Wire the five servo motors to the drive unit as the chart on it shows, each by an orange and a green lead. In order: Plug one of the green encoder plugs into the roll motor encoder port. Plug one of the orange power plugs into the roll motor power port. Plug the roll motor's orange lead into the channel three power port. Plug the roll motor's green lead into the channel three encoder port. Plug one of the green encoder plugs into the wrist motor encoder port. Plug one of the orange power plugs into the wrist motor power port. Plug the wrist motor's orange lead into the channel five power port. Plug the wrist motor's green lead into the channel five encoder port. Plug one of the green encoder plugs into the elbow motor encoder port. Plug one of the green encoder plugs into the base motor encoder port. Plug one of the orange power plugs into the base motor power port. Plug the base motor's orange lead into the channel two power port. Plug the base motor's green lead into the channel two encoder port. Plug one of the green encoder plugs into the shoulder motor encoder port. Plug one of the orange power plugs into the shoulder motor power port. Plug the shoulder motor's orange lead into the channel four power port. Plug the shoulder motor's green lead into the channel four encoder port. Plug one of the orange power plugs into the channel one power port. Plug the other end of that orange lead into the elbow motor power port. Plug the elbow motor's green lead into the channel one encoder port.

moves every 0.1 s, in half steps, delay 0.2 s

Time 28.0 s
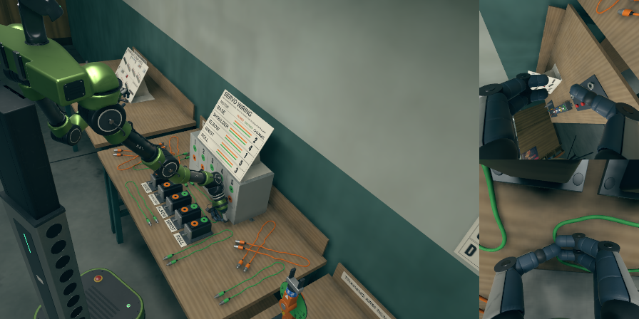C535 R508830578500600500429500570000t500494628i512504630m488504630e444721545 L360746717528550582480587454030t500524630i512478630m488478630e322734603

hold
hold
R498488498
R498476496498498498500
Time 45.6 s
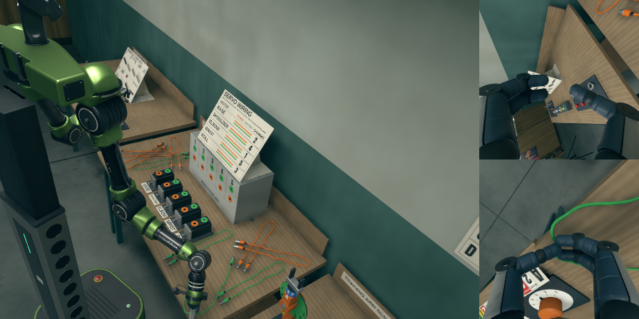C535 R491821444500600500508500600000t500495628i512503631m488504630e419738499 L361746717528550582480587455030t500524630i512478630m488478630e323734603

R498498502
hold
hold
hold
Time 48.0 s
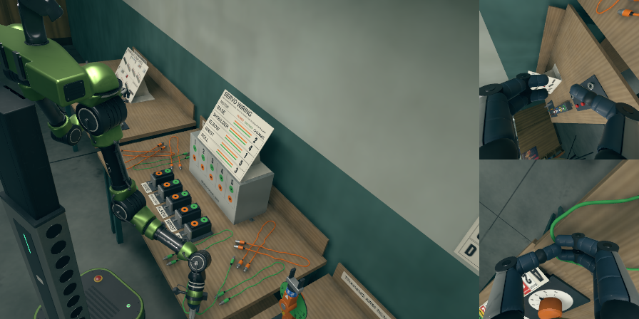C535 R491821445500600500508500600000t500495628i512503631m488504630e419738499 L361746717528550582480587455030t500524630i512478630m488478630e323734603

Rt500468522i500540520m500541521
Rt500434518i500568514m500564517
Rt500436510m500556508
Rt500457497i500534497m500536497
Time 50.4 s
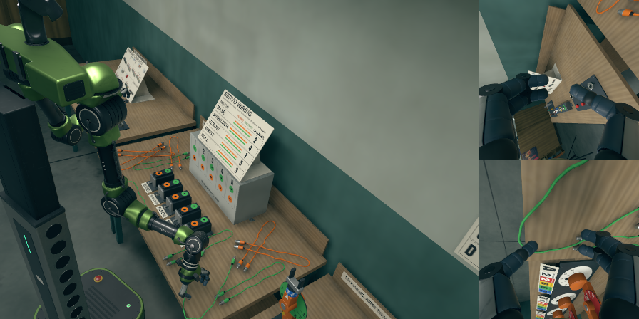C535 R491811465527596505566478571058t500461638i512538640m488534636e409739505 L361746717528550582480587455030t500524630i512478630m488478630e323734603

R477494574523576490500t500500499i500501499m500501499
R469494574521576493500t500507497i500494498m500495498
R463496573520576499500t500504500i500496500m500497500
R453500573520578503500t500507497i500494498m500495499
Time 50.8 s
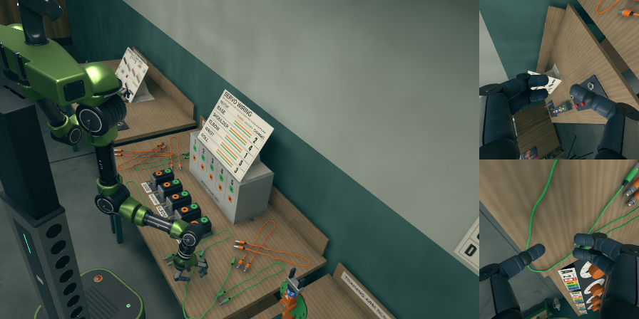C535 R488811478537593502588464531040t500471630i512529631m488527631e402740508 L361746717528550582480587455030t500524630i512478630m488478630e323734603

R445502572518578507500t500514493i500489496m500489496
R436506574517576511500t500503499i500498499m500498499
R431508571517576517500t500507498i500494499m500494499
R427514573514574523500t500493505i500503503m500504503
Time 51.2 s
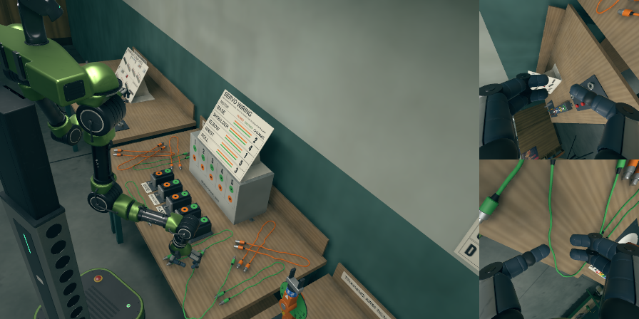C535 R480811491534594494592465485021t500482625i512521628m488520628e394739510 L361746717528550582480587454030t500524630i512478630m488478630e323734603

R423522571512572529500i500503502m500504502
R423530569508566533500
R425538563505560536500t500497501
R438538554504548532500
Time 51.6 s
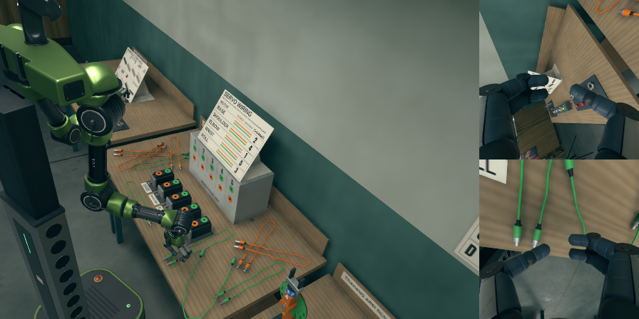C535 R466814504517598489580480444027t500478629i512522630m488521630e388739510 L360746717528550582480587454030t500524630i512478630m488478630e323734603

R453534541504538528500
R472522524503522518500
hold
hold
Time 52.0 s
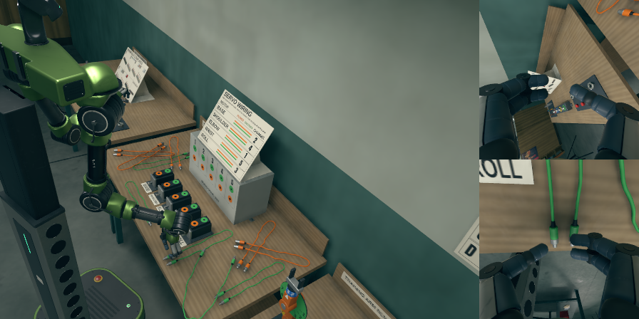C535 R456820513495599489564494423030t500476630i512523631m488523630e387739509 L360746717528550582480587454030t500524630i512478630m488478630e323734603

hold
hold
R496508506500504498500t500501500i500499500m500499500
R493516514500506498500
R493524516
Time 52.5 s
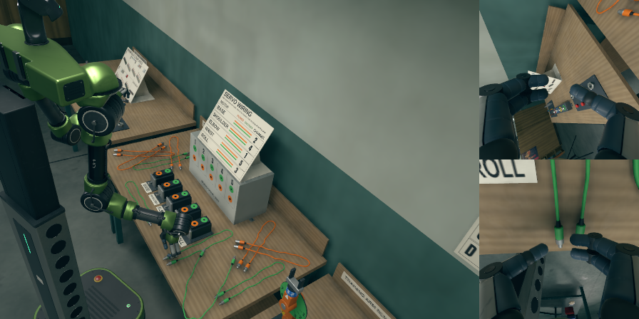C535 R455821514493599489562496422030t500476630i512523631m488523630e388739509 L360746717528550582480587454030t500524630i512478630m488478630e323734603

R495528512
R498530506502502500500
R498532502
R496524504
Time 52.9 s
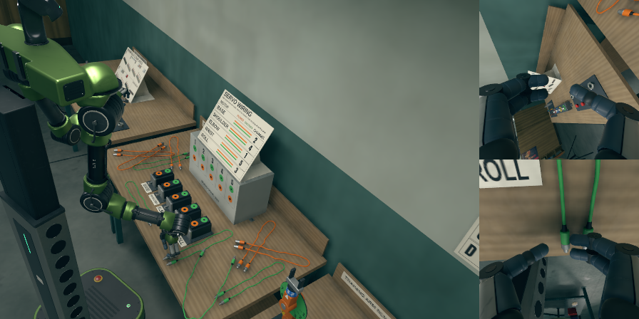C535 R454825516493599489560496420028t500477630i512522630m488522630e388739508 L360746717528550582480587454030t500524630i512478630m488478630e323734603

R493516508
R491512511
R489510513
hold
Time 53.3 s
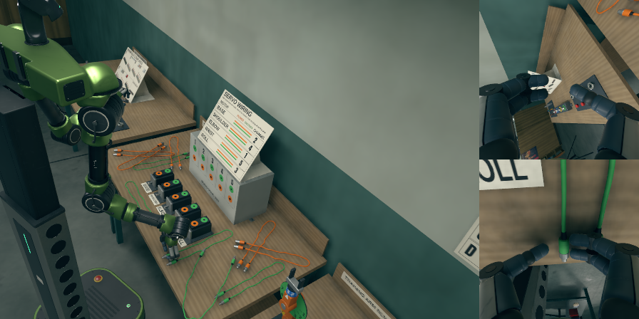C535 R453829517492599490559496420028t500477630i512522630m488522630e389739508 L361746717528550582480587454030t500524630i512478630m488478630e323734603

hold
Rt500496502
hold
Rt500495503
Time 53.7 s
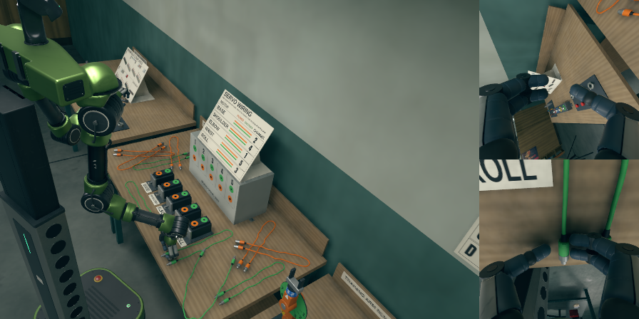C535 R452830519493599490559496420025t500480628i512522630m488522630e388739508 L360746717528550582480587454030t500524630i512478630m488478630e323734603

Rt500494503
hold
Rt500493503
Rt500493504
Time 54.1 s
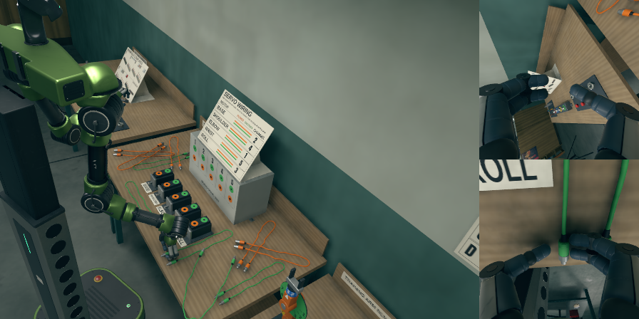C535 R452830519493599490559497420025t500480628i512522630m488522630e388739508 L360746717528550582480587454030t500524630i512478630m488478630e323734603

Rt500493504
Rt500497503i500498500m500498500
Rt500503501i500495500m500496500
Rm500496500
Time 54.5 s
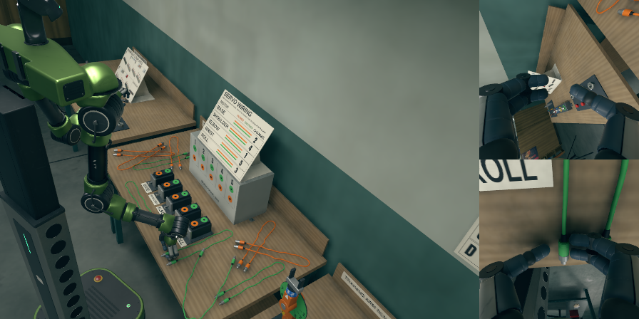C535 R452830519493599491559497420026t500478628i512522630m488522630e388739508 L360746717528550582480587454030t500524630i512478630m488478630e323734603

Rt500504501i500495500m500496500
Rt500504501i500495500m500496500
Ri500495500m500496500
Rt500503501i500495500m500496500
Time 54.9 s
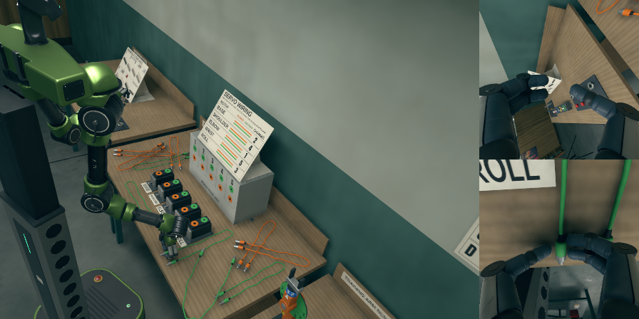C535 R452830519493599491559497420019t500481628i512518630m488518630e388739508 L360747717528550582480587454030t500524630i512478630m488478630e323734603

Rt500501501i500498500m500496500
Rt500498501i500501500m500496500
Rt500498501m500496501
Rt500502500i500498499m500499500
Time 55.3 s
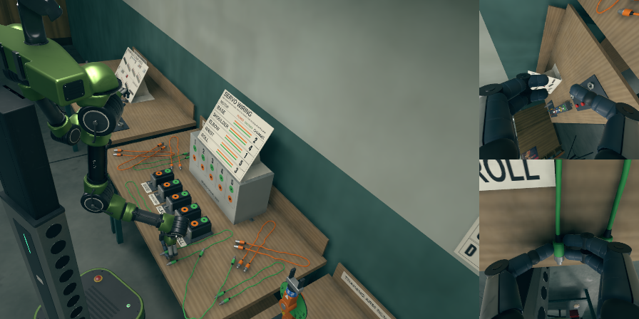C535 R452830519493599491559497420012t500484629i512514631m488514630e388739508 L360746717528550582480587454030t500524630i512478630m488478630e323734603

Rt500510495i500491496m500494496
Rt500517489i500485492m500488492
Rt500519486i500484490m500486490
Rt500517487i500484491m500486491
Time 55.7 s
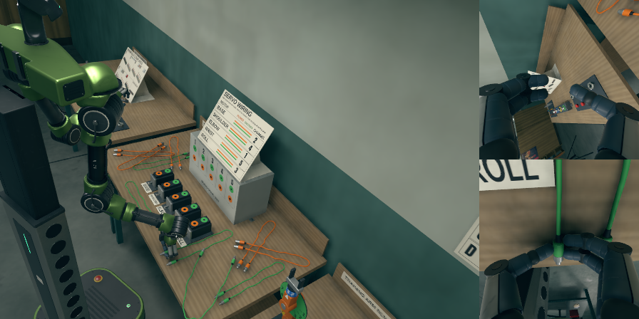C535 R452830519493599490559497420010t500485628i512513630m488512630e388739508 L360747717528550582480587454030t500524630i512478630m488478630e323734603

R498502498t500517489m500486492
Rt500516490
hold
hold
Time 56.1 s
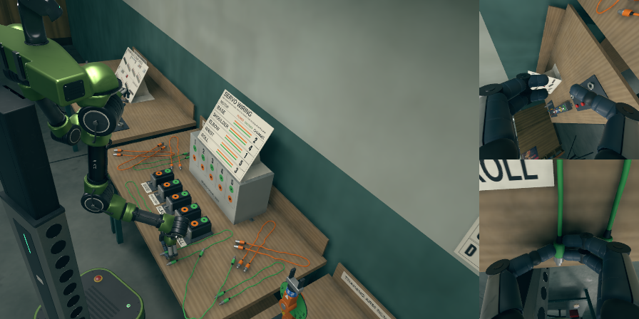C535 R452830519493599490559496420007t500488626i512513629m488511629e388739508 L360746717528550582480587454030t500524630i512478630m488478630e323734603

hold
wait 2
R498474498
R502446500500500498500
R519416511509498489500t500514492
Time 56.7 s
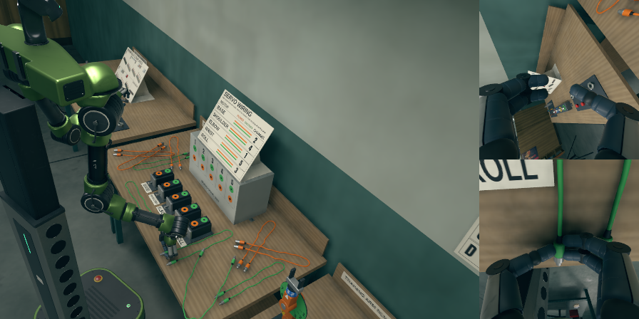C535 R452830519493599490559496420007t500488626i512513629m488511629e388739508 L360746717528550582480587454030t500524630i512478630m488478630e323734603

R540404525520496477500t500511494i500487493m500489494
R565402541531492464500t500513492i500486492m500488493
R584406554540490453500t500516490i500484491m500487492
R598410561546488447500m500486491
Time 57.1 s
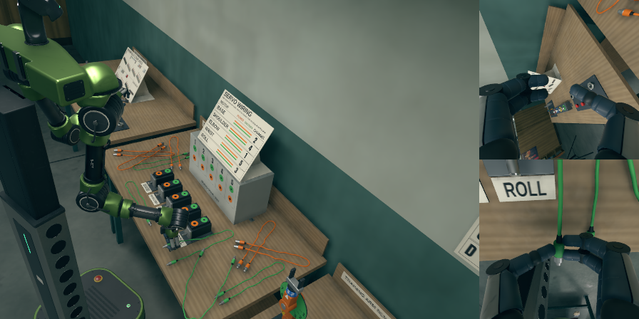C535 R456817522501600497560497420008t500487627i512513630m488511629e384738508 L360746717528549582480587455030t500524630i512478630m488478630e323734603

R600414565548488443500
R600416565548488441500
R592422565548490441500i500483490
R578436562548490441500
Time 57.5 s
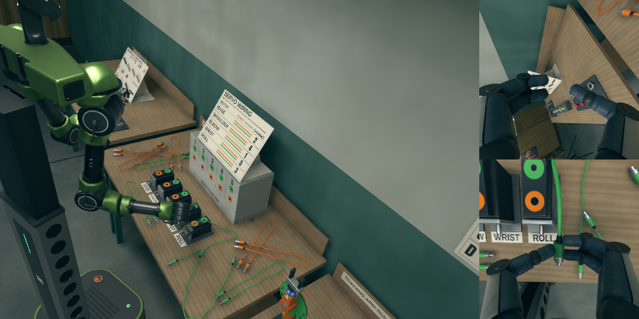C535 R474801534531592524565498424007t500487627i512513630m488511629e382738509 L360746717528550582480587454030t500524630i512478630m488478630e323734603

R564454561546490441500
R546474557546492441500
R530490554547492439500
R518502551546494441500
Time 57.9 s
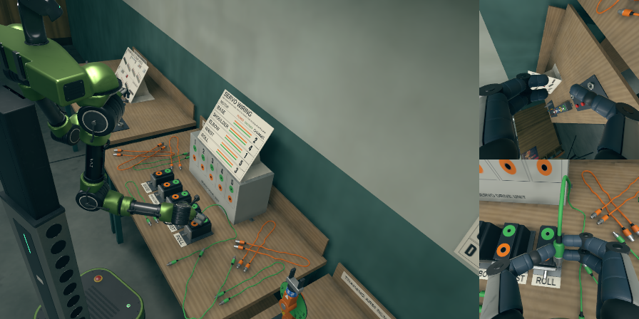C535 R488790546556567549569496428007t500487627i512512630m488511629e383738509 L360746717528550582480587454030t500524630i512478630m488478630e323734603

R512512549542496443500
R509526543538496449500
R506538534531498458500
R503552518520498473500t500515491i500484491m500487492
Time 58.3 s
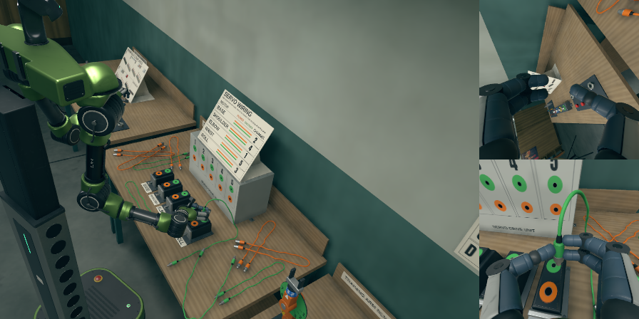C535 R492790556570529565569491428007t500487627i512512630m488511629e385738509 L360746717528550582480587454030t500524630i512478630m488478630e323734603

R499558508t500511495i500487493m500489494
R498544500t500510495i500488493m500490494
Rt500511495
Rt500512494
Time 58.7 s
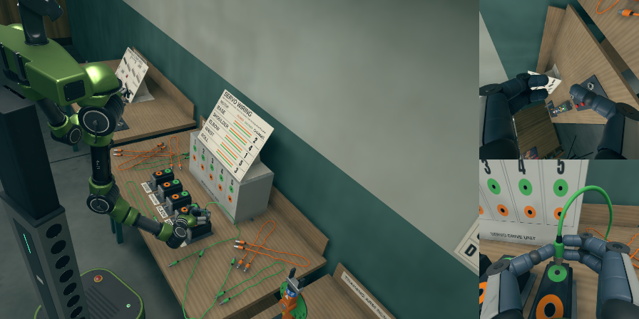C535 R492798559573510568569489428008t500487627i512512630m488511629e393739508 L361746717528550582480587454030t500524630i512478630m488478630e323734603

R498500500
Rt500512493
hold
R500500498
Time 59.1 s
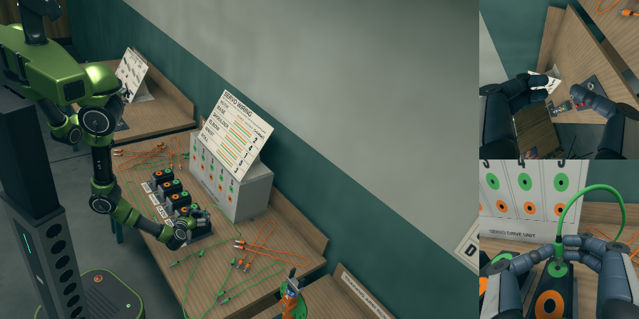C535 R492800559573510568569489428008t500486628i512512630m488511629e395740508 L360746717528549582480587454030t500524630i512478630m488478630e323734603

hold
R498502498500500498500
R496504498502500498500
R494508496504500498500
R496510496
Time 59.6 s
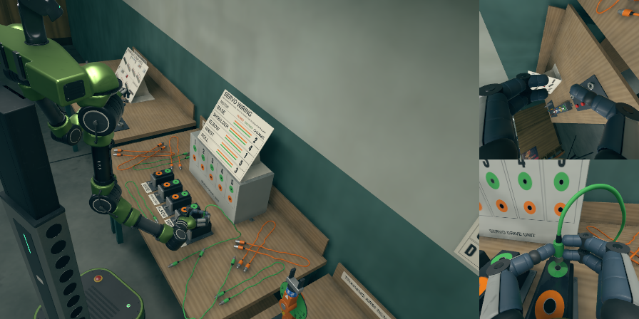C535 R492800559573510568569489428008t500486628i512512630m488511629e395740508 L361746717528550582480587454030t500524630i512478630m488478630e323734603

R498510498
R500510500
R500508502
R500506502
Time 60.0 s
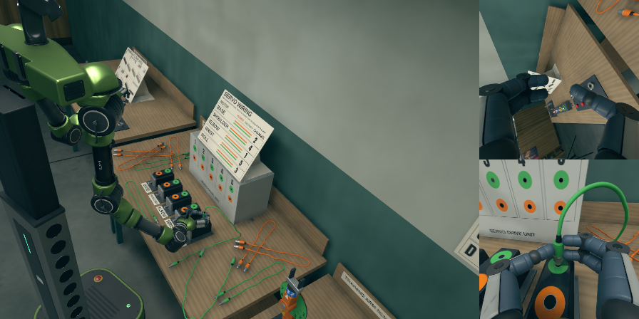C535 R492802559573509568569490428008t500486628i512512630m488511629e397740508 L361746717528550582480587454030t500524630i512478630m488478630e323734603

R500506500
R500506500
Rt500514491i500487492m500489493
Rt500516489i500485491m500487492
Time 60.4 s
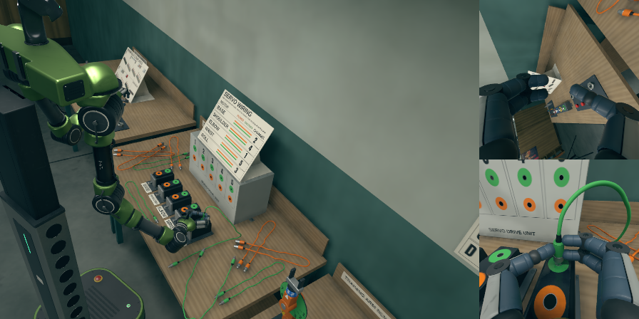C535 R492803559573509568569490428008t500486628i512512630m488511629e398740508 L360746717528549582480587455030t500524630i512478630m488478630e323734603

Rt500517487i500484490m500486491
Rt500517488
hold
R498502498t500516489
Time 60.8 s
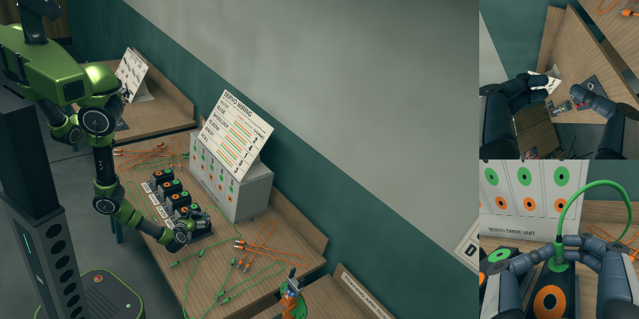C535 R492803559573509568569490428007t500487627i512512630m488511629e399740508 L360746717528550582480587454030t500524630i512478630m488478630e323734603

hold
hold
R498508500
R498514500
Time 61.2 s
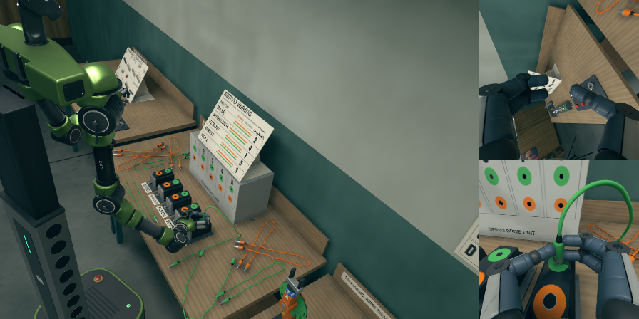C535 R492803559573509568569490428007t500487627i512512630m488511629e399740508 L360746717528550582480587454030t500524630i512478630m488478630e323734603

R498520500
R498524498
R498522500
hold
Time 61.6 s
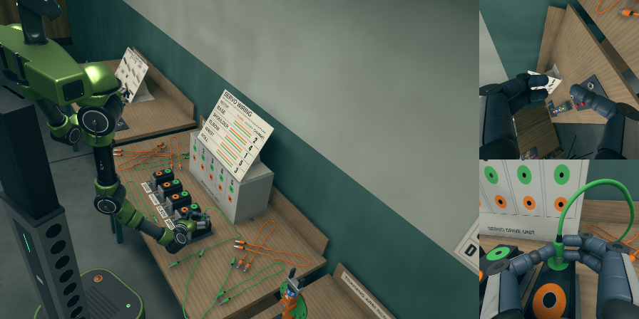C535 R492805559573508568569489428007t500487627i512512630m488511629e400740508 L360746717528549582480587455030t500524630i512478630m488478630e323734603

R500510500t500517488i500484491m500486492
R500504498
R500500498
R500494498
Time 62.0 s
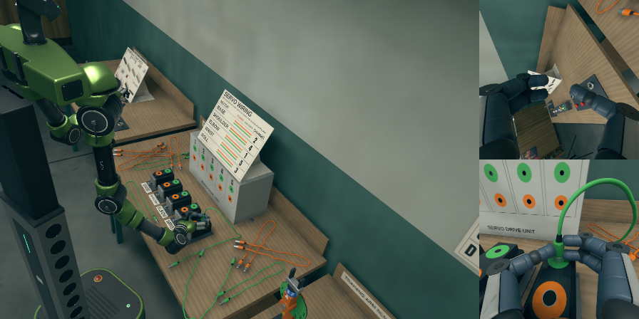C535 R492805559573508568569489428007t500487627i512513630m488511629e401740508 L360746717528549582480587454030t500524630i512478630m488478630e323734603

hold
hold
hold
R500496500500500498500
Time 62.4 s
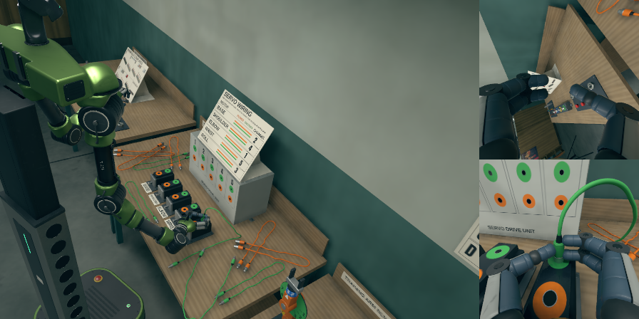C535 R492805559573509568569490428007t500487627i512512630m488511629e400740508 L361746717528550582480587454030t500524630i512478630m488478630e323734603

hold
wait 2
Rt500509494i500492496m500492496
R500498498t500501500i500499500m500499500
R500500498t500499500i500501500m500501500
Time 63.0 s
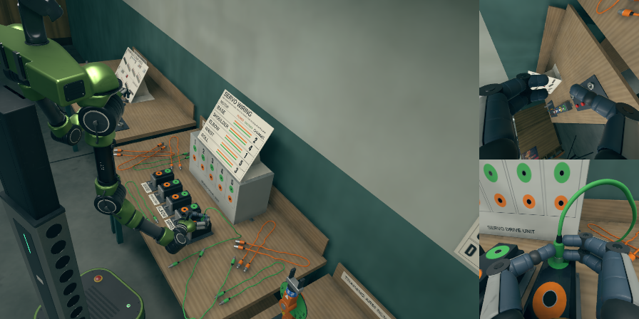C535 R492805559573509568569489428007t500487627i512512630m488511629e400740508 L361746717528550582480587455030t500524630i512478630m488478630e323734603

R496498496t500498500i500503500m500503500
R479494480t500497499i500503499m500504500
R460484465t500492500i500509499m500510500
R455460461t500492501i500508500m500509501
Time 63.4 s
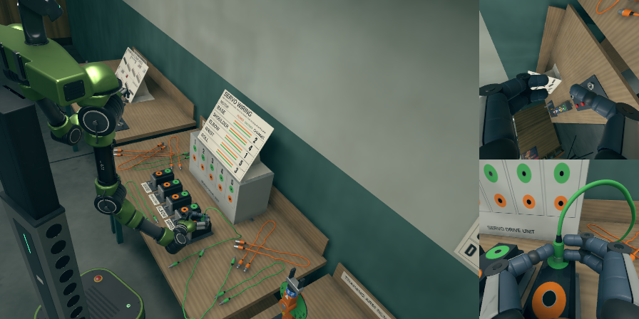C535 R492805559573508568569489428011t500485628i512514631m488512630e400740508 L360746717528550582480587454030t500524630i512478630m488478630e323734603

R462432465t500494502
R472408476
R485400483500500502500
R519404489499496512500
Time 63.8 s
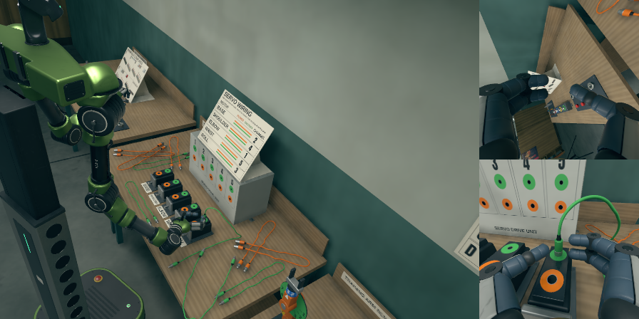C535 R486799554573509568569489428027t500477628i512522630m488521630e390739509 L361746717528549582480587455030t500524630i512478630m488478630e323734603

R552418496498492526500m500501500
R570438503495492540500
R567454511491498547500
R541468517484510553500
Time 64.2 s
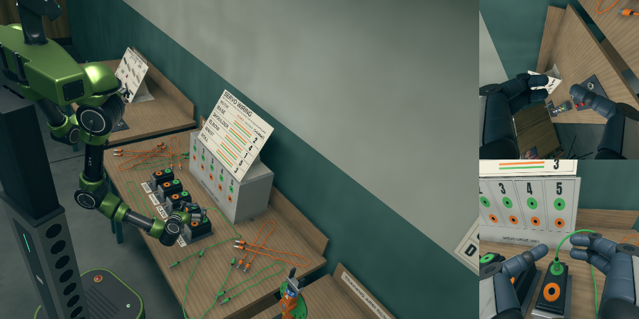C535 R487783552571515569571493430029t500476629i512523630m488522630e383738511 L360747717528550582480587454030t500524630i512478630m488478630e323734603

R515478521482520555500
R492486523480528555500
R486494525480530553500
R488498525480530553500
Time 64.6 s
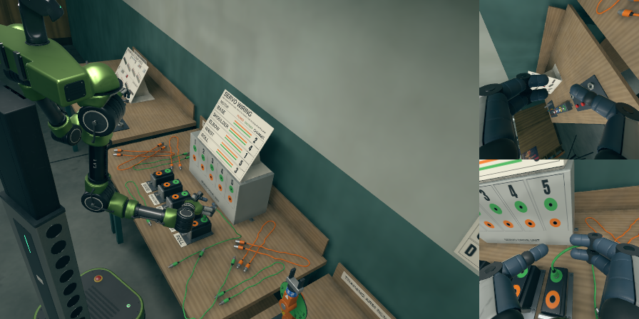C535 R496777554564541565568509427029t500476629i512523630m488523630e388739509 L361746717528550582480587455030t500524630i512478630m488478630e323734603

R494504524482530553500
R496506524482530555500
R496506524482530555500
R490502525482532553500
